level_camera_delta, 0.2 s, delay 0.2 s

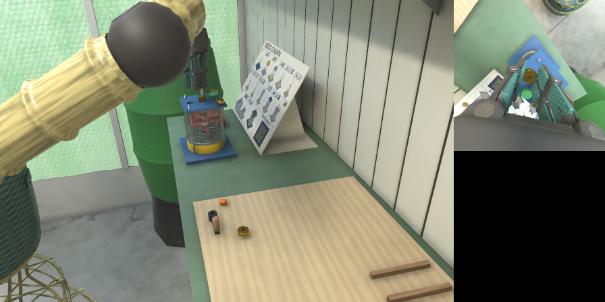R -109 306 1000, 0 100 0, -70 0 72, 22. Base. Camera 555, -3 47 88, 100 6 0

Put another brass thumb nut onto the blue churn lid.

R457509583501460500491 B500500500
